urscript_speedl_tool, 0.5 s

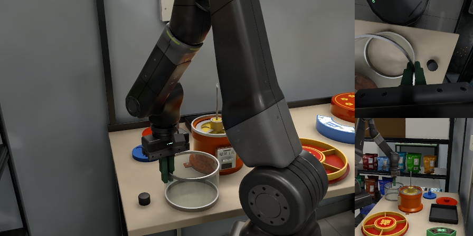R -40 482 770, 0 100 0, -89 0 -46, 4. Camera 1364, -1 38 92, 100 3 0

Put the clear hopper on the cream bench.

speedl(in_tool([0.000, 0.000, 0.001, 0.00, 0.00, 0.00]), a=5)
rq_move(194)
